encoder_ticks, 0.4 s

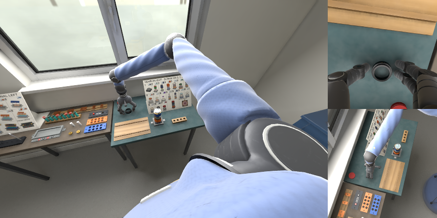R joints 96 26 -121 83 -61 7 76, 864 -167 24, 2 2 -100, 29 96 2, 65, tips 0 -45 176, 15 43 177, -15 44 178. Torso joints 660. Head -35 46. Camera 124 -51 756, 57 -39 -72, -57 -82 0
3135,2342,674,2997,1354,2132,2907,65,0,-45,176,15,43,177,-15,44,178,660,1653,2572

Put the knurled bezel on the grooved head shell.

3130,2333,673,2964,1350,2151,2886,66,0,-45,176,15,43,177,-15,43,178,660,1654,2572
